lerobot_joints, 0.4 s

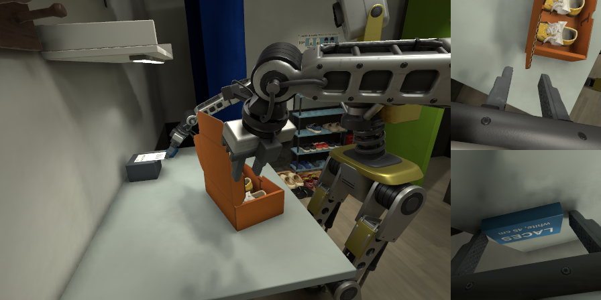R joints 80 42 -109 42 -94 33 29, 663 -477 16, 57 -19 -80, 32 95 0, 110. L joints 104 56 -100 89 118 -74 -50, 496 226 210, 8 -45 -89, -98 -17 0, 36. Torso joints 425. Base. Camera 617 600 412, -20 -91 -36, -97 24 -7
{"right_j1.pos": 79.7, "right_j2.pos": 42.2, "right_j3.pos": -109.0, "right_j4.pos": 41.8, "right_j5.pos": -93.8, "right_j6.pos": 33.1, "right_j7.pos": 29.3, "right_grip.pos": 100, "left_j1.pos": 104.4, "left_j2.pos": 56.2, "left_j3.pos": -99.7, "left_j4.pos": 89.4, "left_j5.pos": 118.5, "left_j6.pos": -74.2, "left_j7.pos": -49.7, "left_grip.pos": 32, "t1.pos": 425.1, "forward.pos": 0.0, "left.pos": 0.0, "turn_left.pos": 0.0}

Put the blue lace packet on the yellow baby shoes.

{"right_j1.pos": 79.7, "right_j2.pos": 42.1, "right_j3.pos": -109.0, "right_j4.pos": 41.8, "right_j5.pos": -93.8, "right_j6.pos": 33.0, "right_j7.pos": 29.3, "right_grip.pos": 79, "left_j1.pos": 104.4, "left_j2.pos": 56.2, "left_j3.pos": -99.7, "left_j4.pos": 89.4, "left_j5.pos": 118.5, "left_j6.pos": -74.2, "left_j7.pos": -49.8, "left_grip.pos": 32, "t1.pos": 425.1, "forward.pos": 0.0, "left.pos": 0.0, "turn_left.pos": 0.0}
